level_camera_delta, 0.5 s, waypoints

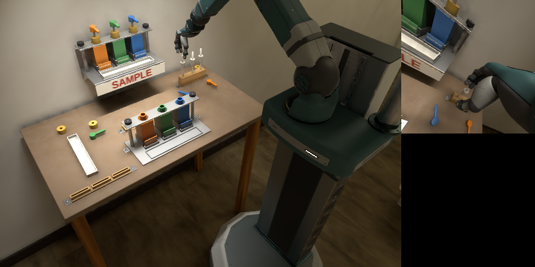R -73 666 1259, -7 100 -3, -46 0 89, 43, tips 15 18 124, 21 75 125, 4 76 125. Base. Camera 1720, 1 67 74, 100 -2 0

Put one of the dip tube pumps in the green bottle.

R496496570504493492499t500500500i500500500m500500500 B500500500
